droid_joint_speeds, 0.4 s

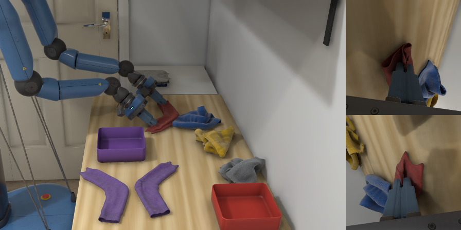R joints -23 5 81 -38 -49 -36, 596 -114 806, 74 -20 -64, -62 17 -76, 3. L joints -10 11 73 7 -34 -99, 653 95 805, 74 -20 -64, 62 -17 76, 3. Torso joints 707. Base. Camera 484 -1682 1590, 11 90 -43, 99 -10 3

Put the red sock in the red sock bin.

[0.01, 0.02, 0.00, 0.02, -0.01, -0.03, 0.79, -0.01, 0.02, -0.01, -0.01, -0.02, 0.01, 0.79, 0.000, 0.000, 0.000, 0.000]
